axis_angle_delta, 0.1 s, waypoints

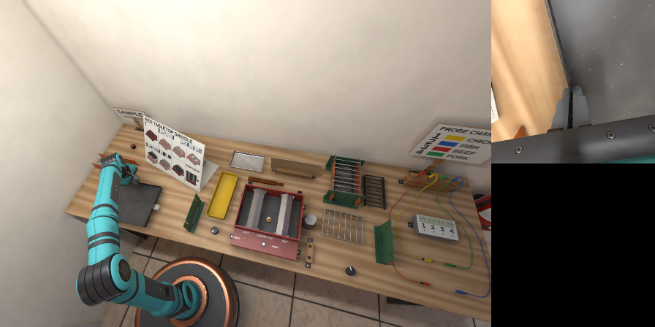R 512 417 888, 3 0 -100, -99 -14 -3, 3. Base. Camera 240 -417 1957, 46 24 -86, 35 -94 -7

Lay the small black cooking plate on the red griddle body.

position: -1.5 -0.2 4.6; rotation: 0.16 -0.99 0.00 13.1; gripper: 0.0
base: 0.0 0.0 0.0
